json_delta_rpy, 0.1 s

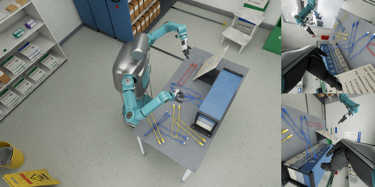R 515 -269 1191, 65 0 -76, 0 100 0, 15, tips 15 26 124, 15 68 125, 6 44 74. L 484 221 1175, 61 0 -79, 0 100 0, 72, tips 15 12 123, 15 -105 124, 6 -43 74. Base. Camera 547 -1042 2526, -23 47 -85, 95 30 -9

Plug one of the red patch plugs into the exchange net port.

{"base": {"forward": 4.4, "left": -20.0, "turn_left": 0.0}}
